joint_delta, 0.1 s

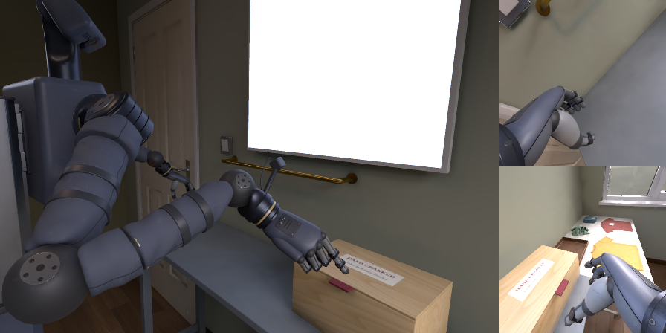R joints -46 30 52 135 16 -74 103, 287 -582 235, 61 -9 -79, -14 -99 0, 71, tips 15 -12 123, 15 104 124, 6 44 74, -10 41 66, -22 39 59. L joints 76 57 -100 99 53 -34 38, 580 241 150, 6 -2 -100, -92 39 -6, 52, tips 14 -14 124, 21 -80 126, 4 -80 126, -12 -81 121, -28 -83 109. Torso joints 799. Camera -224 -815 506, 77 62 -15, 63 -77 1

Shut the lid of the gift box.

done
